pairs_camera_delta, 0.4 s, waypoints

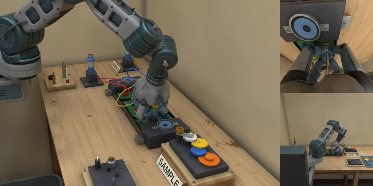R 17 63 1049, -18 65 74, -86 -47 21, 3, tips 0 -13 156, 16 0 157, 0 9 157, -9 0 156. Base. Camera 1359, 3 -89 -45

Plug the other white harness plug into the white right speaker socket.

position x=+0 y=-1 z=+1 rotation rx=+0.6 ry=+0.7 rz=-1.3 grip=-3 thumb thumb_x=+0 thumb_y=+4 thumb_z=-2 index index_x=-9 index_y=+0 index_z=-4 middle middle_x=+0 middle_y=-7 middle_z=-4 ring ring_x=+7 ring_y=+0 ring_z=-4 | base forward=+0 left=+0 turn_left=+0.0
